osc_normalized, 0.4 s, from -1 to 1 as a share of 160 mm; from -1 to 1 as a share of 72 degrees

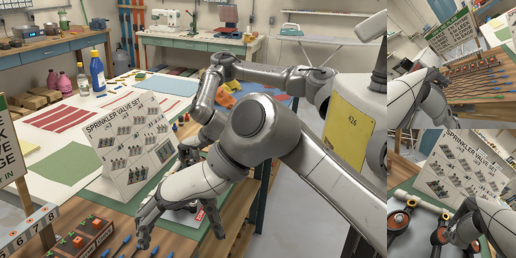R 540 -215 929, 1 0 -100, 78 -62 0, 4, tips 16 37 134, 17 64 135, 7 49 67, -11 47 61. L 560 334 1178, 0 0 -100, -100 0 0, 104, tips 9 10 133, 25 -112 135, 7 -113 135, -11 -113 131. Base. Camera 560 716 1567, -4 -89 -46, -100 4 1

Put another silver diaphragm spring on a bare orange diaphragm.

[-0.003, -0.007, -0.003, 0.000, 0.000, 0.000, 1.00, 0.000, 0.000, 0.000, 0.000, 0.000, 0.000, 0.000, 0.000, 0.000, 0.000, 0.000, 0.000, 0.000, 0.000, 0.000, 0.000, 0.000, 0.000, -1.00, 0.000, 0.000, 0.000, 0.000, 0.000, 0.000, 0.000, 0.000, 0.000, 0.000, 0.000, 0.000, 0.000, 0.000, 0.000]
